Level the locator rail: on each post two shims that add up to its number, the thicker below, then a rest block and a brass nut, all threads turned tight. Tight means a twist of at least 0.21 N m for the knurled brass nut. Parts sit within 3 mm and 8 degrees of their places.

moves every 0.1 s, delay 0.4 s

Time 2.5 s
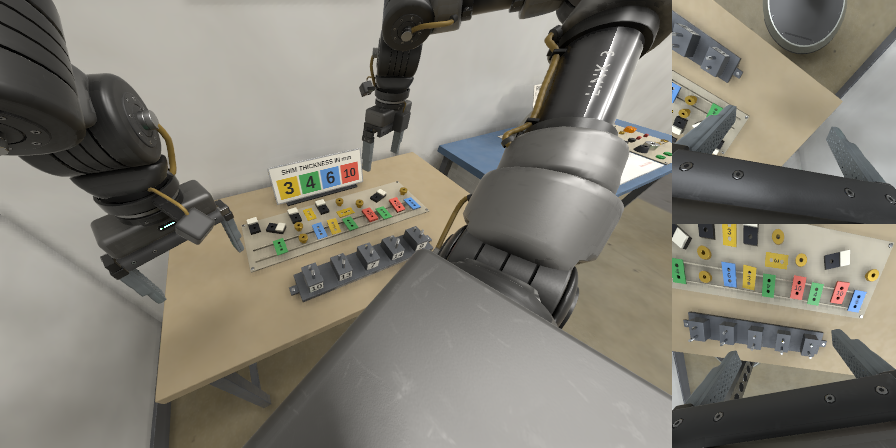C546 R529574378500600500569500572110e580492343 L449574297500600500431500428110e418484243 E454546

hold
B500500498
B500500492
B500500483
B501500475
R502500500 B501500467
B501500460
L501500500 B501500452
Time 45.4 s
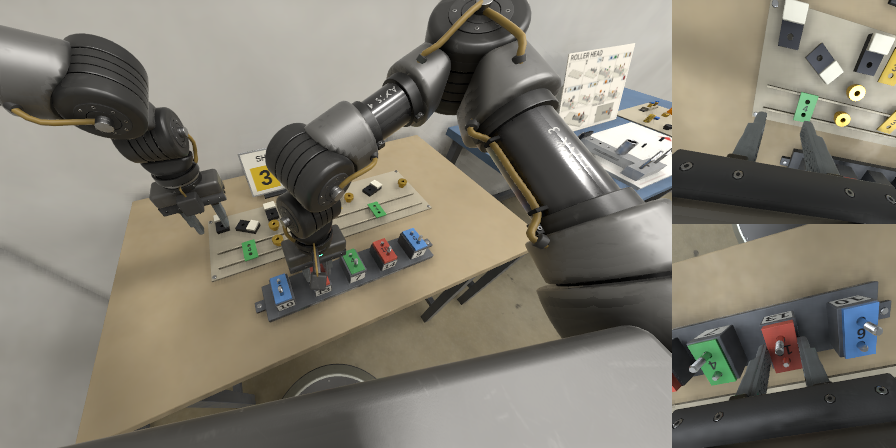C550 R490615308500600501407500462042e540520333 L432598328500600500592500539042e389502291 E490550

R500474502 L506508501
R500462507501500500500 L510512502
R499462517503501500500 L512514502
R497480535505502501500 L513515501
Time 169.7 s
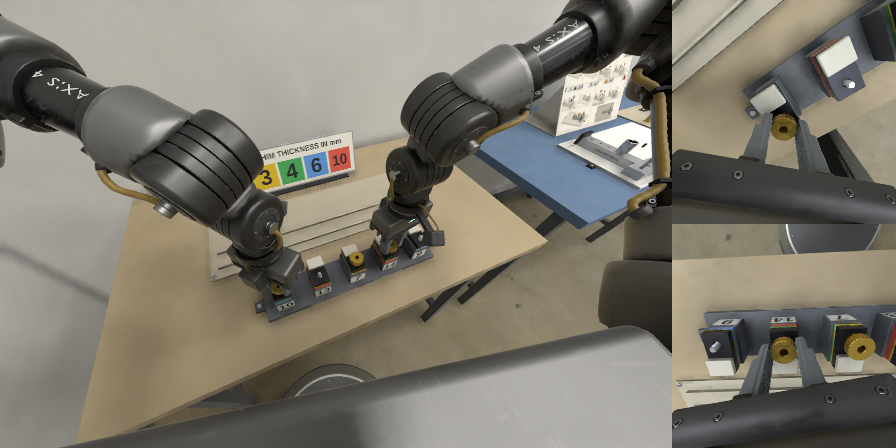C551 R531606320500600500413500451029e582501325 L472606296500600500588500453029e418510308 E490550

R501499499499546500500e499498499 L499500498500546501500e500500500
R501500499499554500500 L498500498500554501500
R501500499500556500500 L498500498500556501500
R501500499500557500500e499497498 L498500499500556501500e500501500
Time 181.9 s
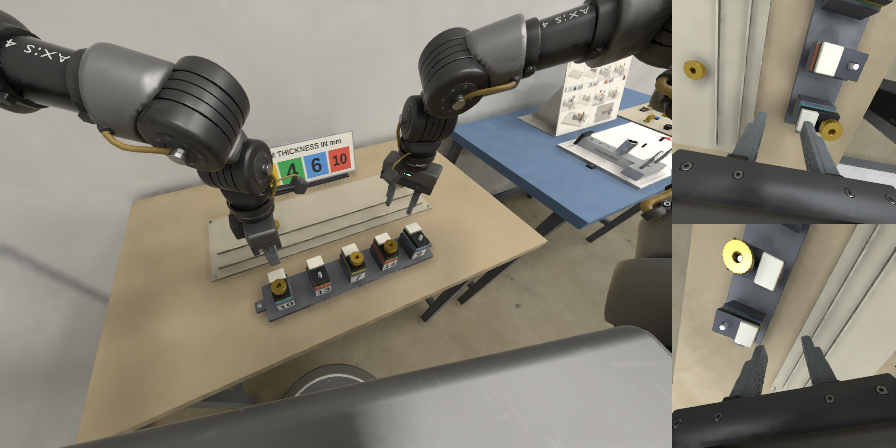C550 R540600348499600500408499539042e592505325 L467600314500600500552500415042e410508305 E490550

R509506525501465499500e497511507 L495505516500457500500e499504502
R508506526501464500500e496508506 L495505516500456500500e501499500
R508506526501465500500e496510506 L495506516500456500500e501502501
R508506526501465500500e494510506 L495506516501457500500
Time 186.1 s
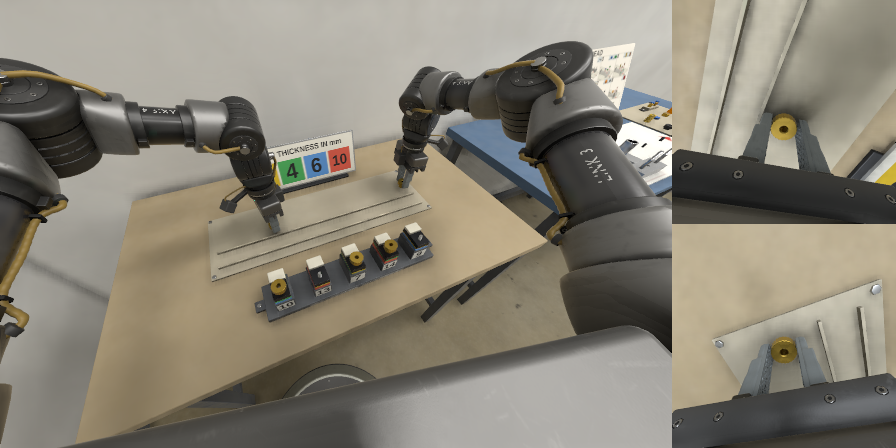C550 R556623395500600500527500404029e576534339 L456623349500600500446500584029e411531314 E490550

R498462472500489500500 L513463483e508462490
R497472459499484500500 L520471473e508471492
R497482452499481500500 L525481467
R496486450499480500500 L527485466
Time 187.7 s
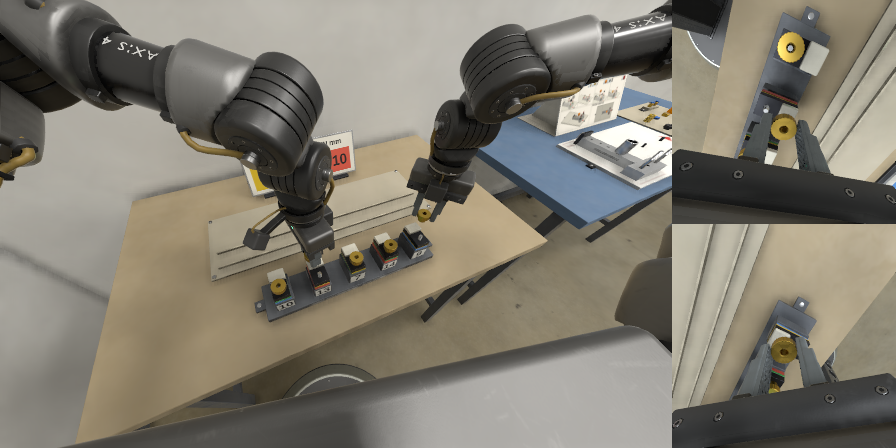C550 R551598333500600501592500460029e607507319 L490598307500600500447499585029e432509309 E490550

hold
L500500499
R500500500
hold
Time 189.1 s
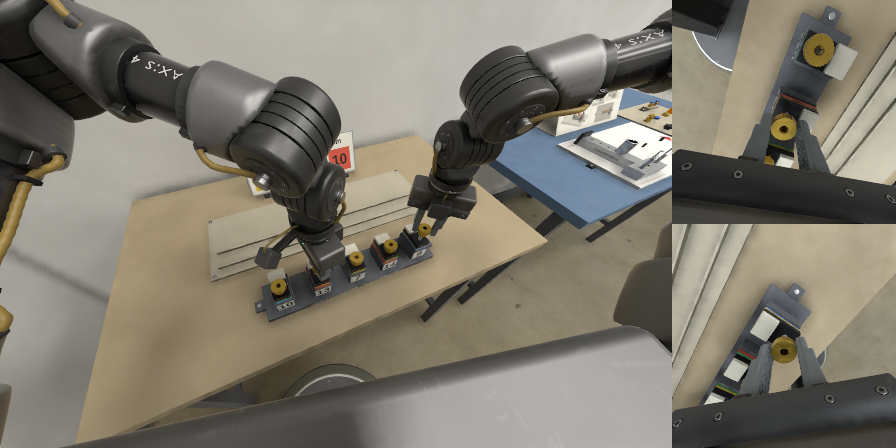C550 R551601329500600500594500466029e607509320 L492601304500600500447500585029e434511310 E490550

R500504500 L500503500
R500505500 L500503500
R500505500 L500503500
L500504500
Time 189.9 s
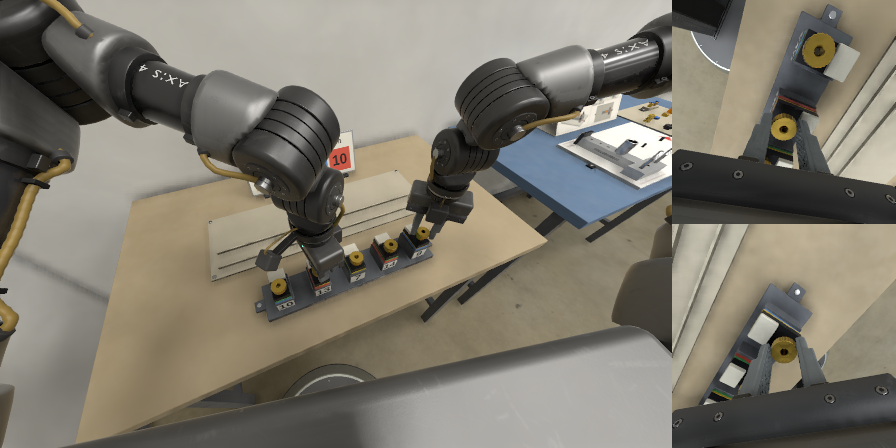C550 R551605329500600500594500466029e606511321 L492604304500600500447500585029e435513311 E490550

R500503501500522500500 L500501499499522500500e501496498
R500503501500545500500 L500501499499545500500
R500503501500555500500 L500501499500555500500
R500503501500557500500e500501501 L500501499499557501500
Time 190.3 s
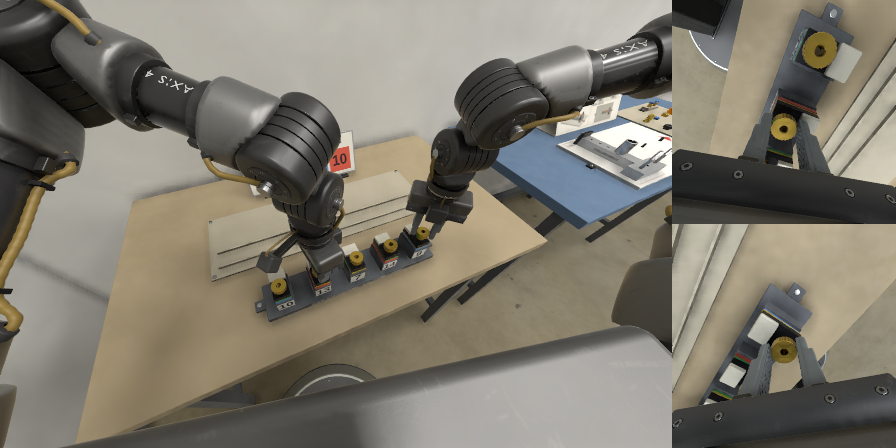C550 R551605329500600500594500466029e606511322 L492605304500600501447499585029e435513312 E490550

R500502501501557500500 L500501499499557501500
R500502501501556500500e499499500 L500501498500556500500e503494497
R500502501500557500500 L500501498499556500500
R500502501500557500500e500500500 L500501498499557501500
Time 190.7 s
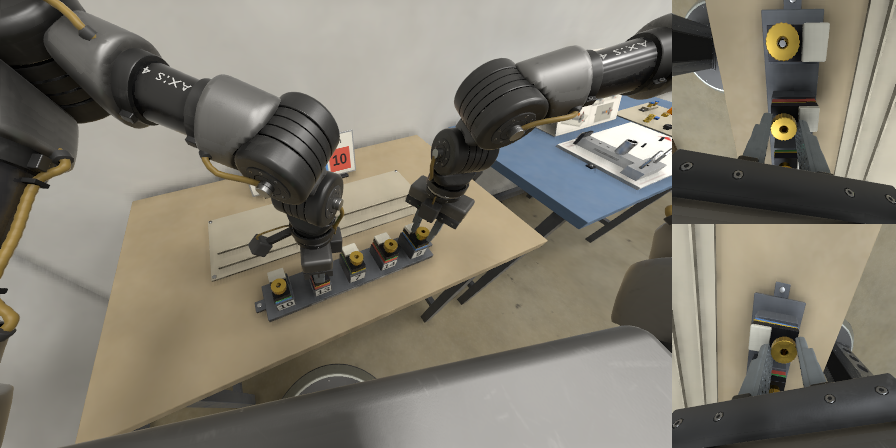C550 R551605329500600500565500424029e606511322 L491605304500600501495499600029e435512311 E490550

R500502501501556500500 L500501498499556501500
R500502501501556500500 L500501498499556501500
R500502501500557500500e499500500 L500501498499557501500e503494497
R500502501500557500500 L499501497499557501500
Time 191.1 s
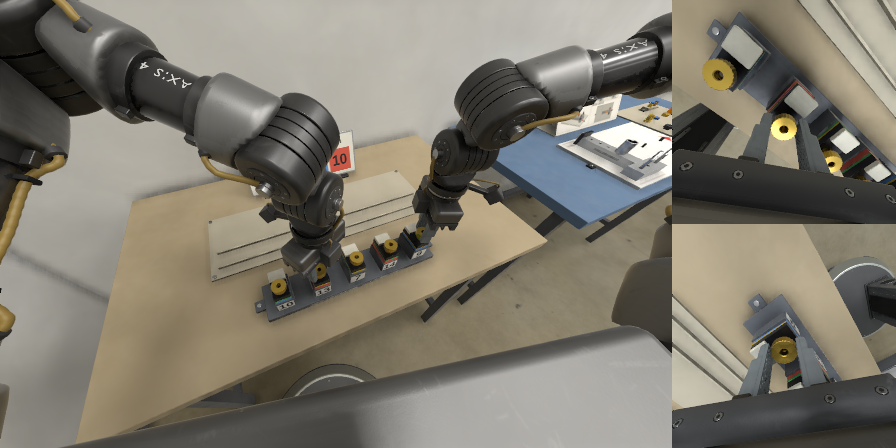C550 R551605329500600500478500402029e606510321 L492605305500600501577499564029e436509309 E490550

R500502501500557500500 L499501497499557501500
R500502501500557500500e499499501 L499501498499556501500e503494497
R500502501501557500500 L499501498499556501500
R500502501501556500500 L499501498500556501500
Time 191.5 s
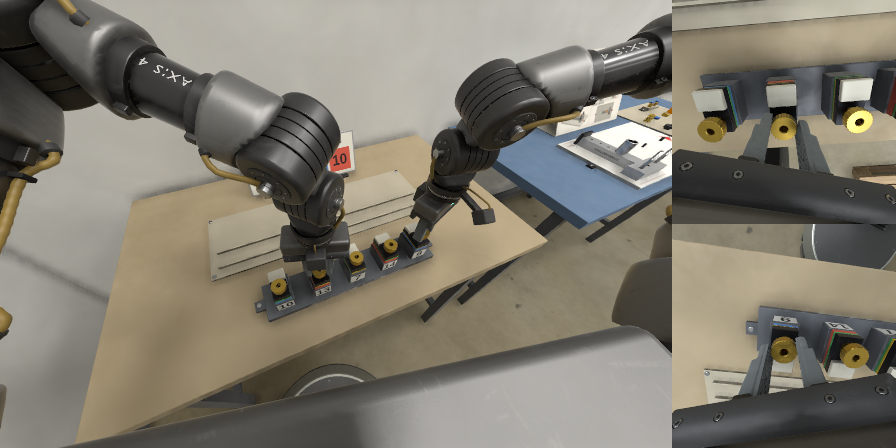C550 R551605329500600500414500449029e606510321 L492605305500600501599500488029e437507308 E490550

R500502501500556500500e499499500 L498501498500556501500
R500502501500557500500 L498501498500557501500
R500502501500556500500 L498501498500556501500e503494496
R501502501500557500500 L498501498500556501500
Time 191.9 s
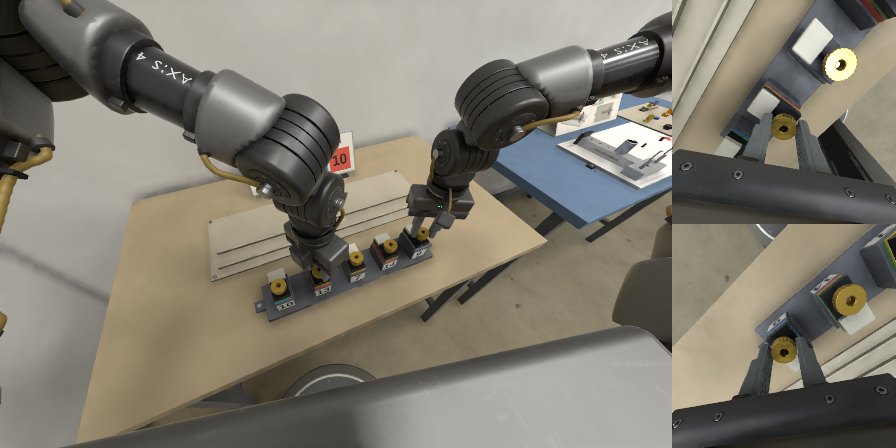C550 R551605329500600500404500528029e606510321 L492605305500600501560500420029e437505307 E490550

R501502501500557500500 L498501499500557501500
R501502501500557500500e499500501 L498501499500557501500e504494497
R501502501500556500500 L498501499500556501500
R501502501500557500500 L498501499500556501500
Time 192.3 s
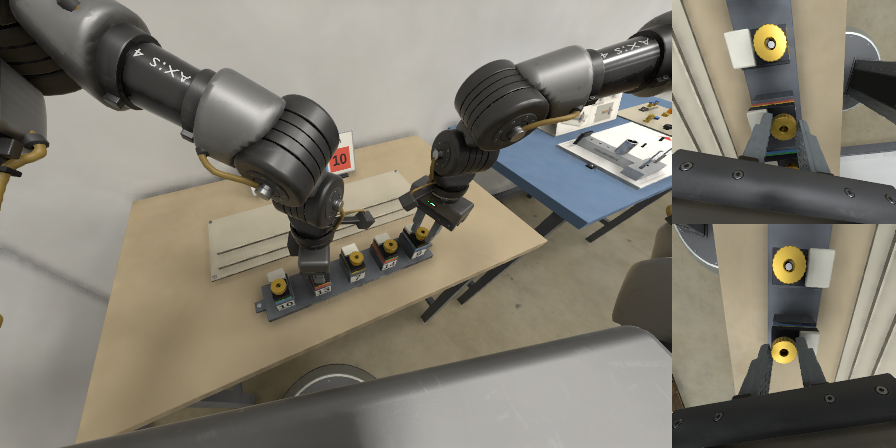C550 R551605329500600500446500584029e606509321 L492605304501600501492501400029e438503306 E490550

R500502501499557500500e498500500 L499501499500556501500e504495496
R500502501500553500500 L499501499500553501500
R500502501500533500500 L499501500500534501500
R500502501500513500500
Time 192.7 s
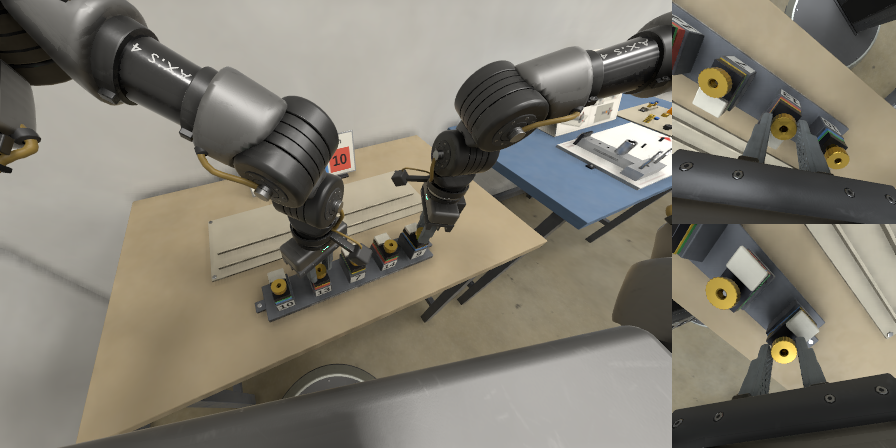C550 R551605329500600500534500594029e606510321 L492605304501600501416501446029e439501305 E490550

hold
hold
R500500500
hold
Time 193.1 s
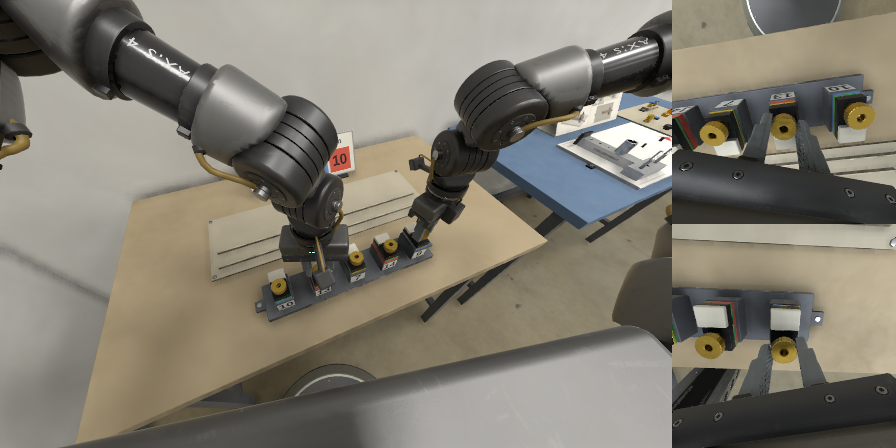C550 R551605329500600500581500558029e606509321 L492605304501600501400501503029e440499304 E490550

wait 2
R500500500500500500510 L499501500499500501510
R500500500500500500508 L499501500500500501508
hold
L500501500500500500500
R500500500500498500500 L500500500500499500500
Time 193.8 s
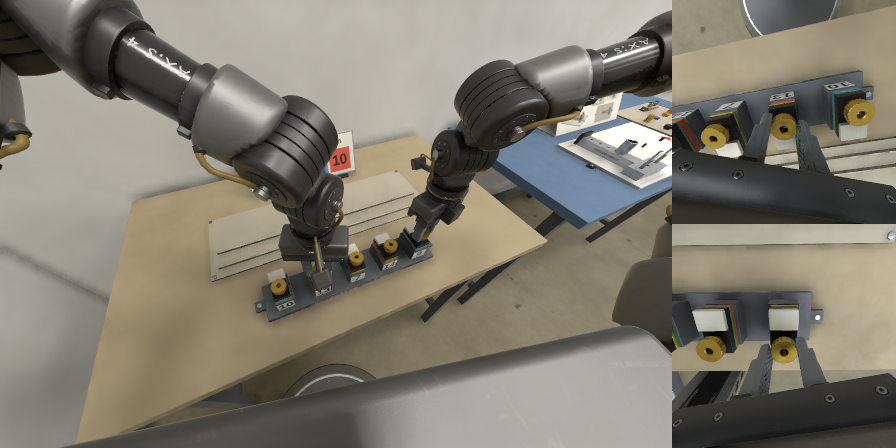C550 R551605329500600500582500557029e606509321 L492605304501600500400501503029e440499304 E490550

R500501500500481500500 L500500500500482500500
R500501500500460500500 L500499499500459500500
R500501501500447500500e499500500 L500499500500447500500
R500500500500444500500 L500500500500444500500
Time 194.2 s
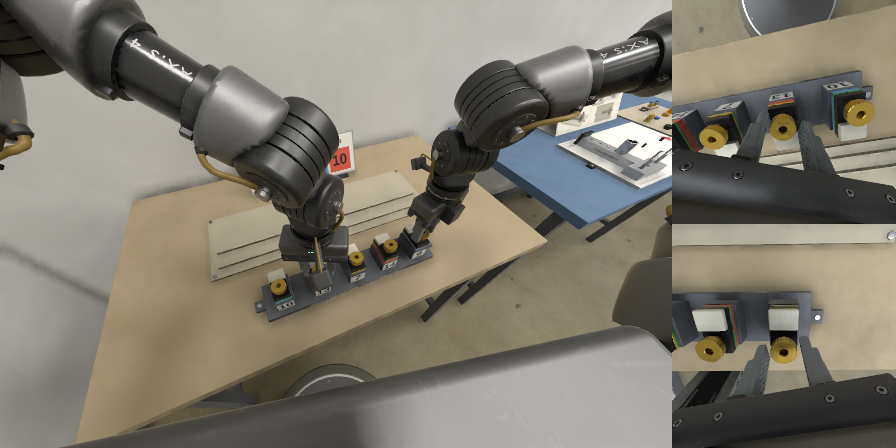C550 R551605329500600500582500557037e606509321 L492605304500600500400500503037e440499304 E490550

R500500500500443500500 L500500500500444499500e499504502
R500500500500443500500 L500500500500444500500
R500500500500443500500 L499500500500443500500
R500500499500443500500e499499500 L500500500500443500500
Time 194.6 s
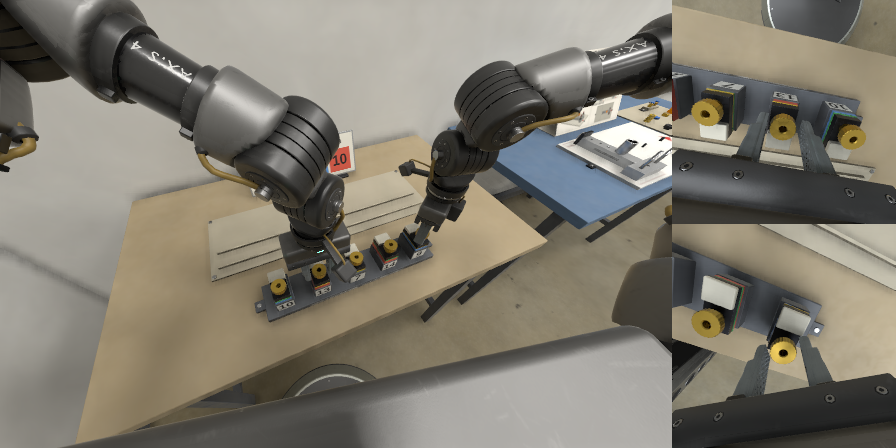C550 R551605329500600500545500589037e606510321 L491605304500600500410500456037e439501305 E490550

R500500499501443500500 L500499500500444500500
R499499500501444500500 L500500499500444500500
R500499500500444500500e499500500 L500500499500444500500e498504502
R500500500500443500500 L500500500501443500500
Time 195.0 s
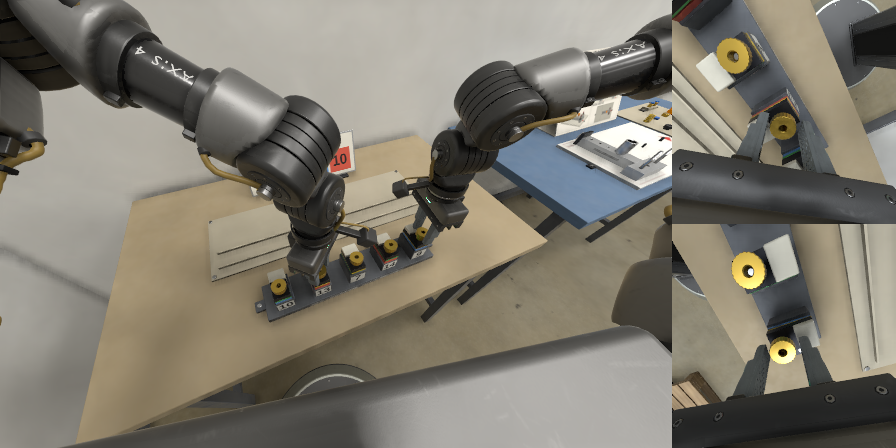C550 R551605329500600499454500589037e606511321 L491605304500600500483500402037e438504307 E490550

R500500500500443500500 L500500500501444500500
R500500500500443500500e499500500 L500500500500443500500
R500500500500443500500 L500500500500443500500
R500500500500443500500 L499500500500443500500e499503502
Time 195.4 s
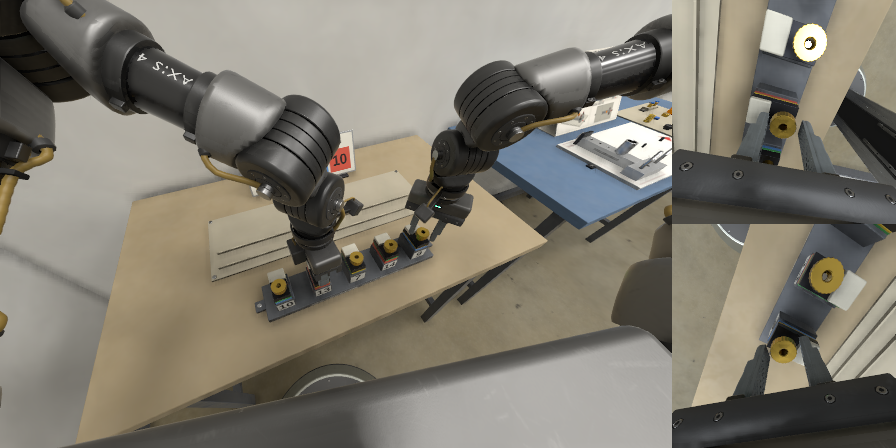C550 R551605329500600500407500536037e606511321 L492605304500600500552500415037e437505308 E490550

R500500499500444500500 L500500499500444500500
R500500500500444500500e500499500 L500500499500444500500
R500500500500443500500 L500500500500444500500
R499500500500443500500 L500500500500444500500
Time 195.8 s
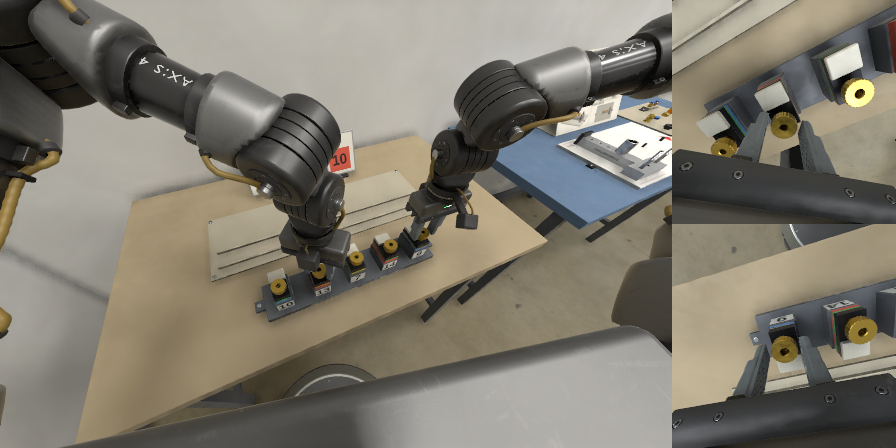C550 R551605329500600500411500455037e606511321 L492605304500600500598500481037e437508309 E490550

R499500500500443500500e501500500 L500500500500443500500e499504502
R500500500500443500500 L500500500500443500500
R500499500500443500500 L500500500500444500500
R500500500500443500500e501500499 L500500500500444500500e498504503
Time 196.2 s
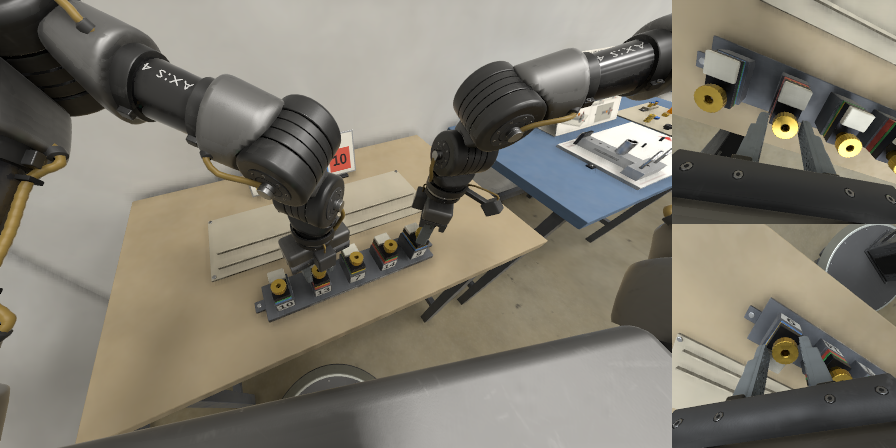C550 R551605329500600500483500401037e606511322 L492605304500600500574500567037e436511310 E490550

R500500500500443500500 L499500500500443500500
R500500500500446500500 L500500500500445500500
R500500500500462500500 L500500499500462500500
R500500500500484500500e499498499 L500500500500485500500
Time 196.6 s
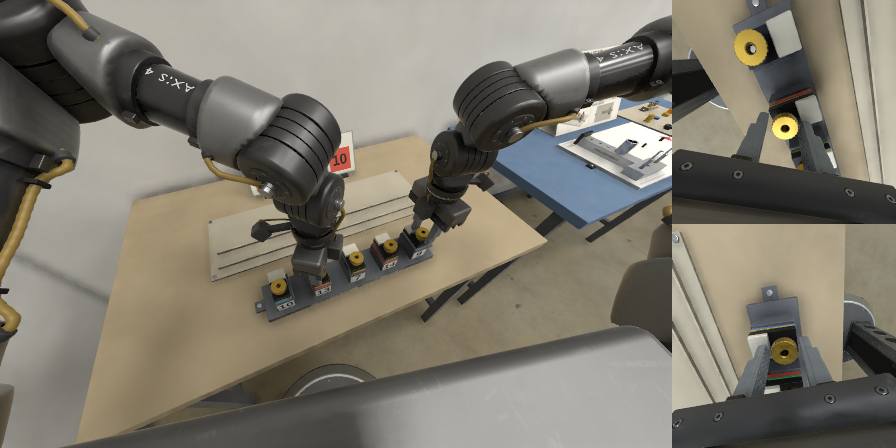C550 R551605329500600500563500422037e606511322 L492605304500600500500500600037e435513311 E490550

L500500500500497500500
hold
hold
hold
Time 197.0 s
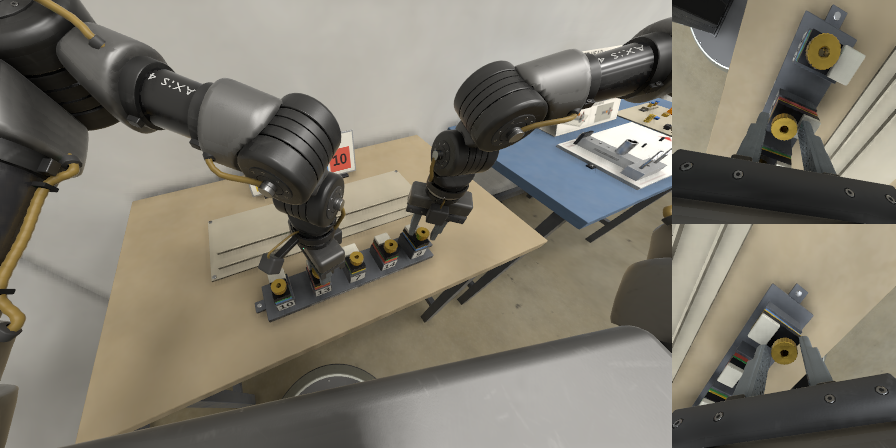C550 R551605329500600500597500475037e607512322 L492605304500600500440500580037e435514312 E490550

hold
hold
R500499499
hold
hold
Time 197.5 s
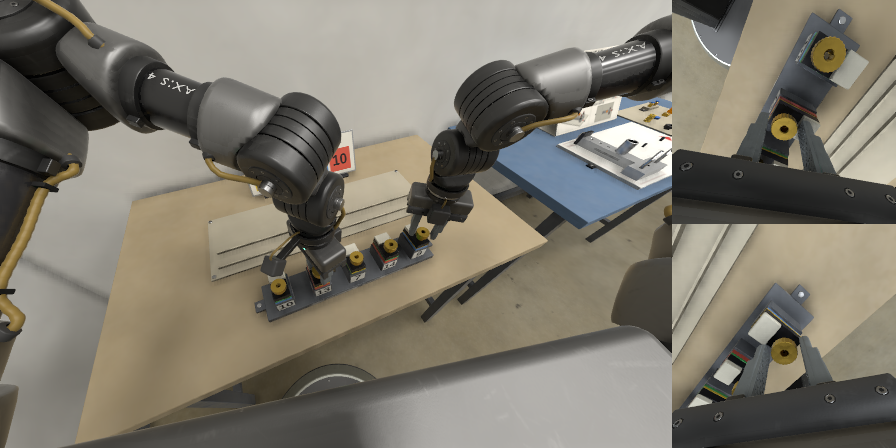C550 R551605329500600500597500476037e606511321 L492605304500600500439500579037e435514312 E490550

hold
R500500500500500500463 L500500500500500500463
hold
hold
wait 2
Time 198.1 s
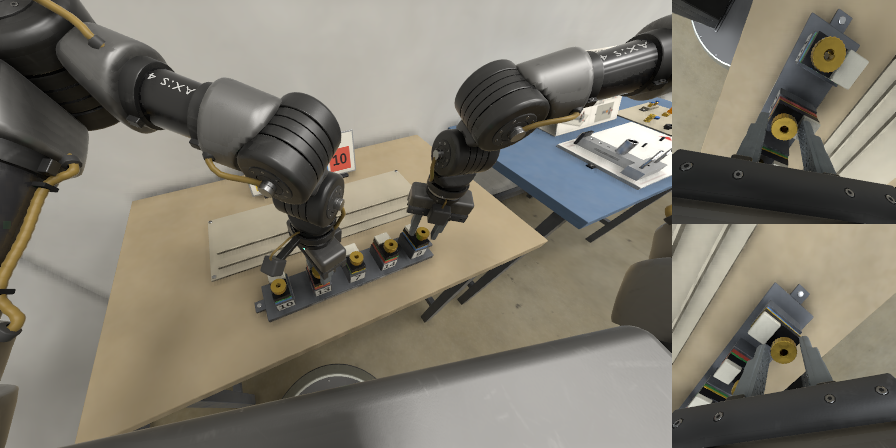C550 R551605329500600500597500476037e607511321 L492605304500600500439500579037e435514312 E490550

hold
R500500500500509500500 L500500499500509500500
R500500500500530500500 L500500499500530500500e501494498
R500500500500548500500 L500500499500548500500
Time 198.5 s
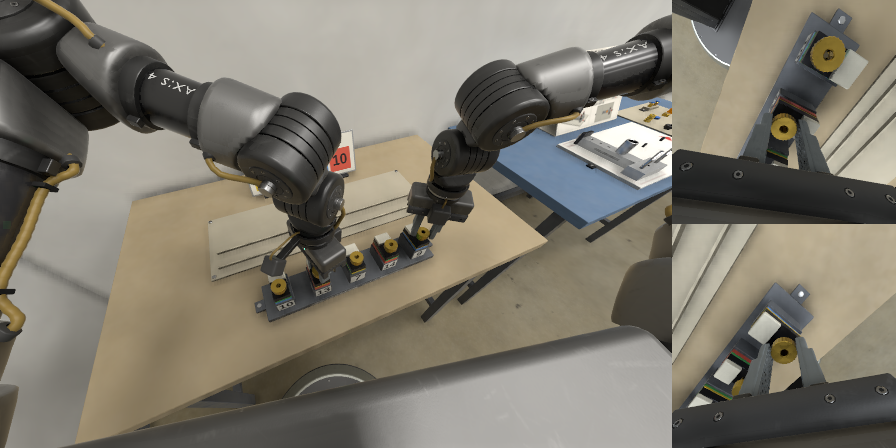C550 R551605329500600500597500476029e607511321 L492605304500600500439500579029e435514312 E490550

R500500500500556500500 L500500499500556500500
R500500500500557500500e500498499 L500500499500557500500
R500500500500557500500 L500500499500557500500
R500500500500557500500 L500500499500557500500e502493497
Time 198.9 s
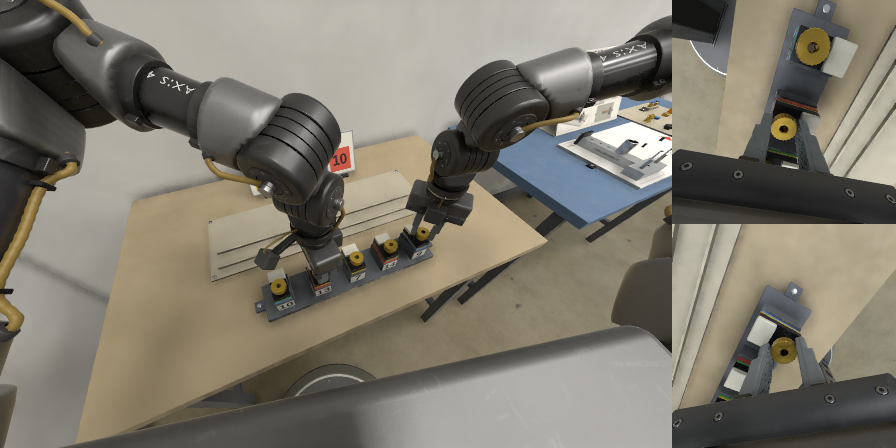C550 R551605329500600500586500449029e607511321 L492605304500600500463500593029e435514311 E490550

R500500500500557500500 L500500498500558500500
R500500500500556500500e499499500 L500500498500558500500
R500500500500556500500 L500500498500557500500
R500500500500557500500e499498499 L500500498500557500500e502493497
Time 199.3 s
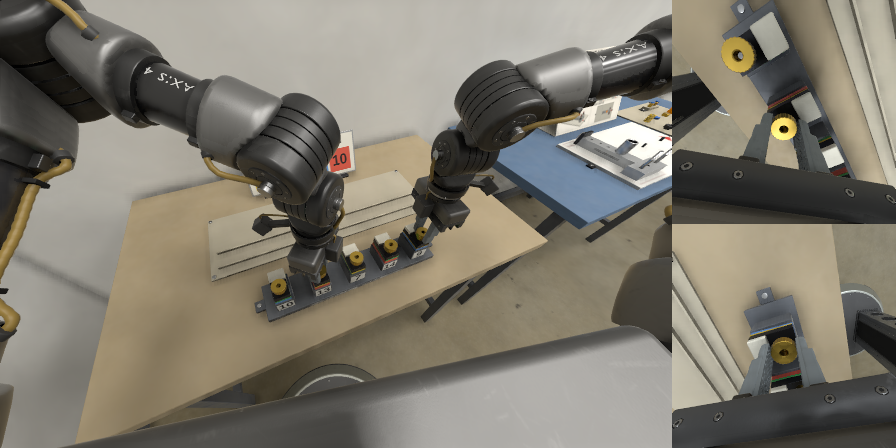C550 R551605328500600500510500400029e607511321 L492605304500600500553500585029e436511310 E490550

R500500500500557500500 L500500498500557500500
R500500500500557500500 L500500498500557500500
R500500500500557500500e499498499 L499500498500557501500
R500500500500557500500 L499500498500558501500
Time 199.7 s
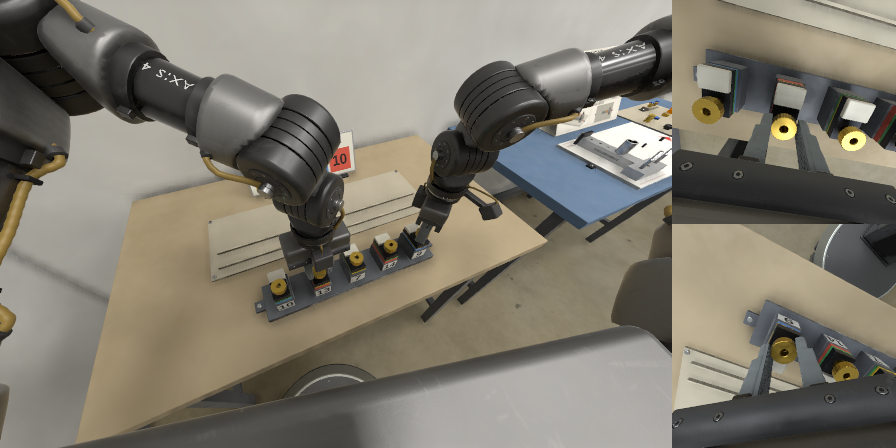C550 R551605328500600500433500426029e606511321 L492605304500600500598500518029e436509309 E490550

R500500500500556500500 L499500498500557501500e503493496
R500500500500557500500 L499500498500558501500
R501500500500557500500e499498499 L499500498500557501500
R501500500500558499500 L499500498500557501500
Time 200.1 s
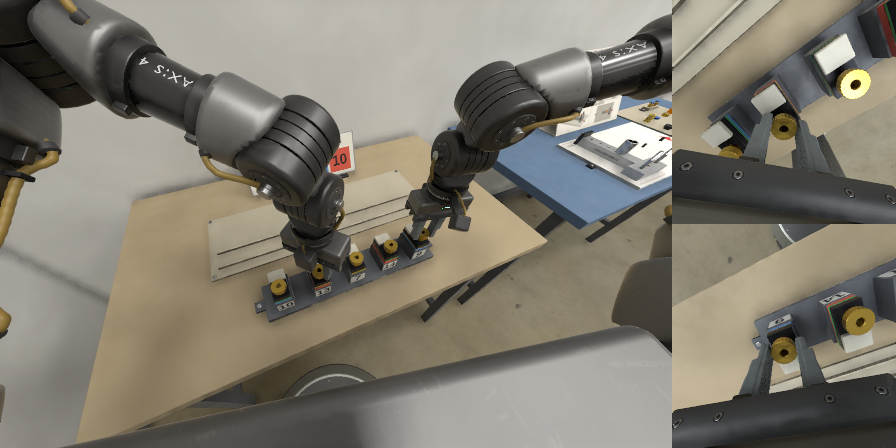C550 R551605328500600500400500499029e606510321 L492605304500600500580500440029e437507308 E490550

R501500500500557499500 L498500498500557501500e503493496
R501500500500557500500 L498500499500558501500
R501500500500557500500 L498500499500557501500
R501500500500557499500e498497500 L498500499500557501500e503493496
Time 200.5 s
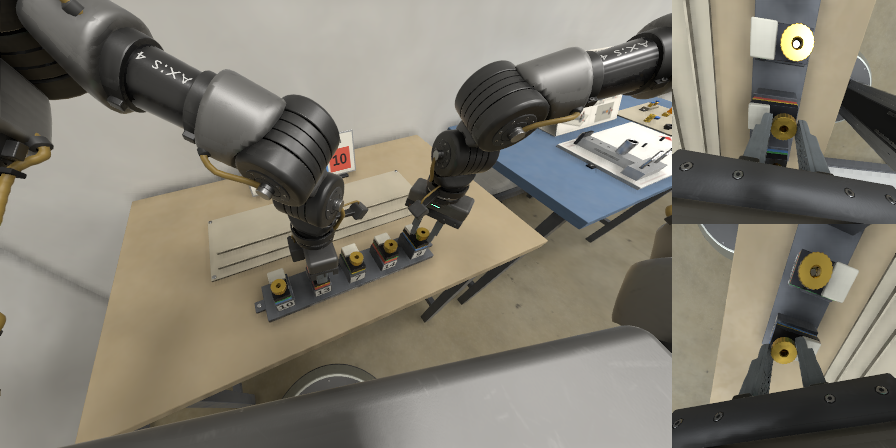C550 R551605328500600500433500574029e606510321 L492605304500600500510500400029e438505307 E490550

R501500500500557499500 L499500499500557500500
R501500500500556499500 L499500499500557500500
R501500500500556500500e499497499 L499500499501557500500
R501500500500549500500 L499500499500549500500
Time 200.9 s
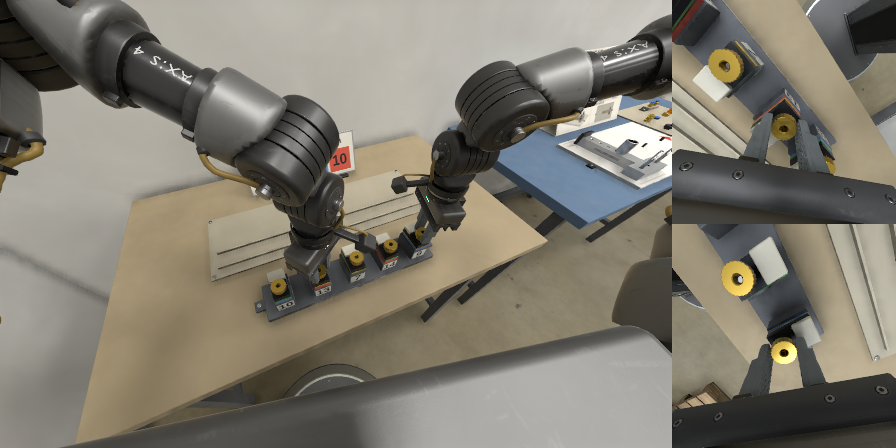C550 R550605328499600500510500599029e606510321 L492605304500600500432500426029e439502305 E490550

R501500500500527500500 L499500499500527500500
R501500500500508500500
hold
hold
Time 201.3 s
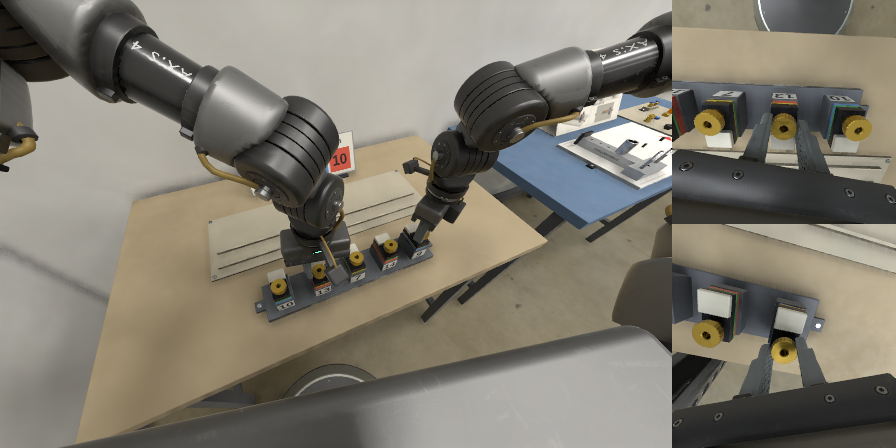C550 R551605329500600500573500569029e606510321 L492605304500600500401500489029e440501305 E490550

R500500500500500500500
hold
hold
hold
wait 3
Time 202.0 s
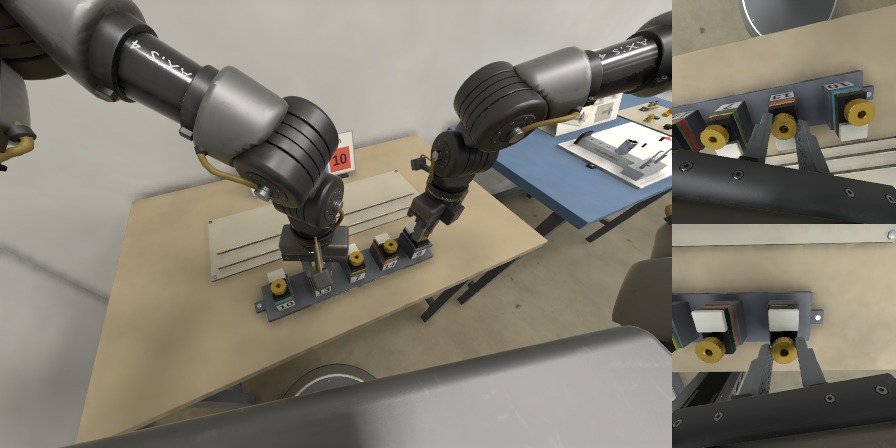C550 R551605329500600500582500557029e606509321 L492605304500600500400500503029e440500304 E490550

hold
R500500500500500500510 L499500499500500500510
R500500500500500500508 L499500499500500500508
hold
L500500500
R500500499500497500500 L500500501500497500500
R500500499500479500500 L500500500500479500500
R500499500500457500500 L500500500500458500500
R500499500500446500500e500500500 L500500500500447500500
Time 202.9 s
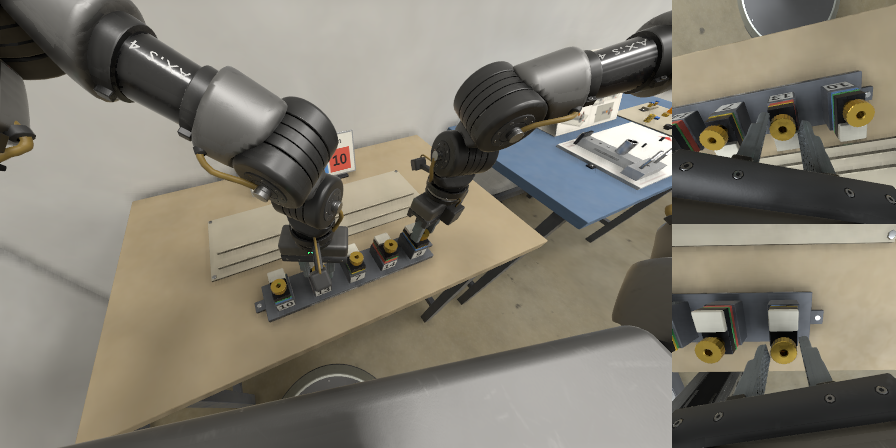C550 R551605329500600500582500557037e606509321 L491605304500600500400500504037e440500304 E490550

R500500500500443500500 L500499500500443500500
R500500500500443500500 L500500500500443500500e499504502
R500500500500443500500 L500500500500443500500
R500500500500443500500e498498500 L500500500500444500500
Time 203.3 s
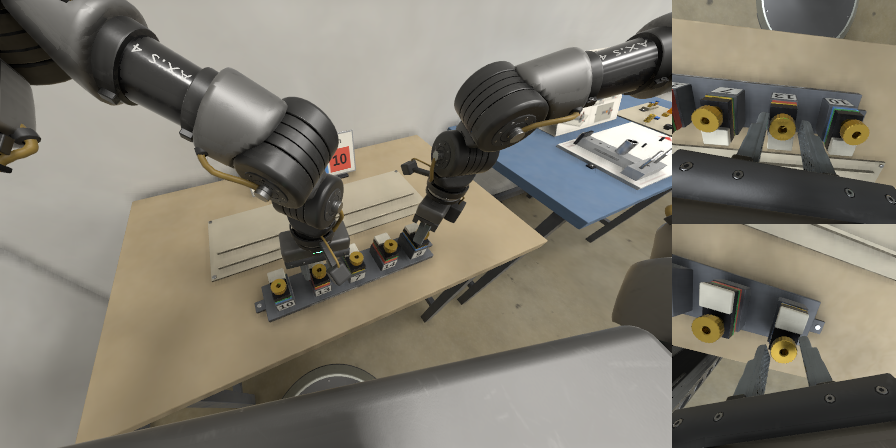C550 R551605329500600500543500590037e606510321 L492606304500600500411500454037e439502305 E490550

R500500500500443500500 L500500500500443500500
R500500500501444500500 L500500500500444500500
R500500500501443500500 L500500499500443500500e498504502
R500500500500443500500e499499500 L500500499500443500500
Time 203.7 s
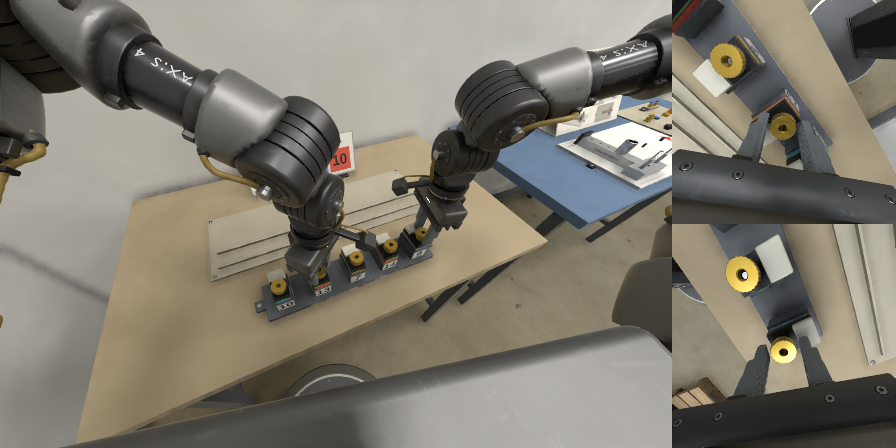C550 R551605329500600499462500592037e606510321 L492605304500600500474500403037e438504307 E490550

R500500499500443500500 L500500500500443500500
R500500499500443500500 L499500500500443500500
R500500500500443500500e500500500 L499500500500443500500
R500500501500443500500 L500500500500443500500
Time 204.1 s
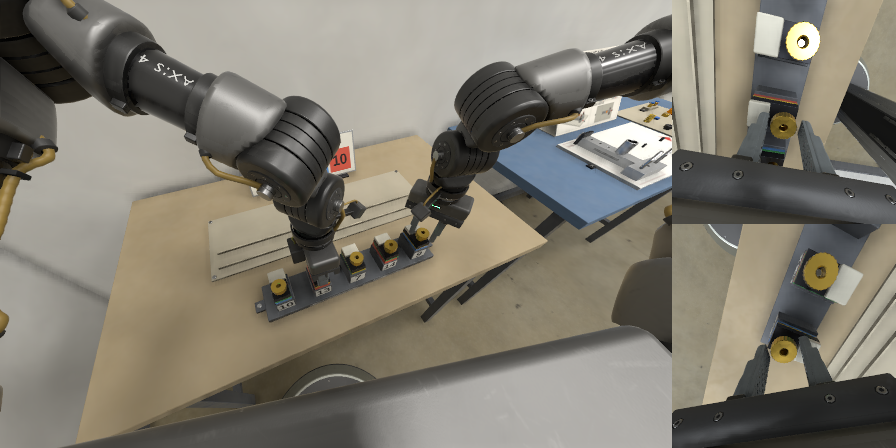C550 R551606329500600500406500534037e606510321 L492606304500600500554500416037e437506308 E490550

R500499500501443500500 L500500500500443500500e500503501
R500500499500443500500 L500500499500444500500
R500500500500443500500e500498499 L500499499500444500500
R499500500500444500500 L500500500500444500500
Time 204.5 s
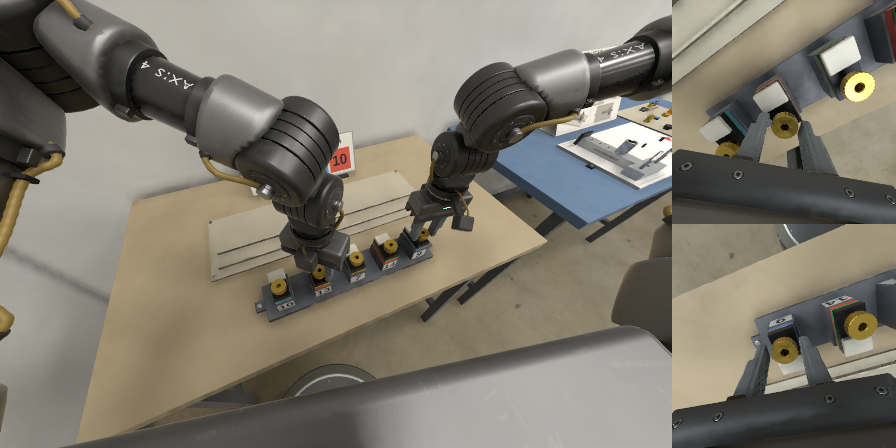C550 R551606329500600500412500453037e606511321 L492606304500600500599500484037e436509309 E490550

R499499500500443500500 L500500500500443500500
R500500500500443500500 L500500500500443500500e500504502
R500500500500444500500 L500500500500444500500
R500500500500443500500e500499500 L500500500500444500500
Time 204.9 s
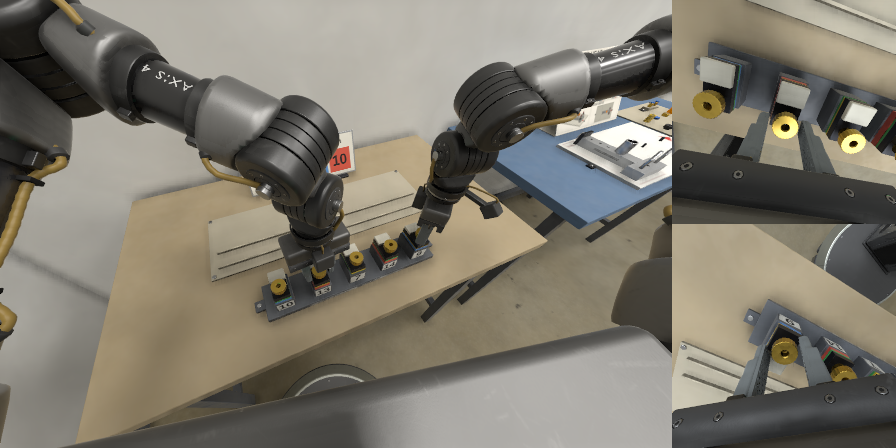C550 R551605329500600500475500403037e606510321 L492605304500600500579500561037e435511310 E490550

R500500500500443500500 L500500500500444500500
R500499500500443500500 L500500500500443500500
R500499499500446500500e500500500 L500500500500446500500e499503501
R500500500500464500500 L500500500500465500500
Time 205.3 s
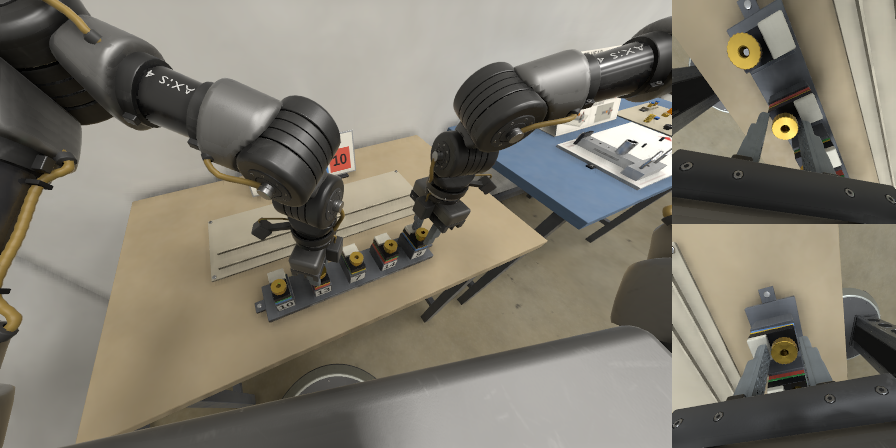C550 R551606329500600500555500417037e606511322 L491606304500600500508500600037e435513311 E490550

R500500500 L500500499500486500500
R500500500500498500500 L500500499
hold
R500500500500500500463 L500500500500501500463
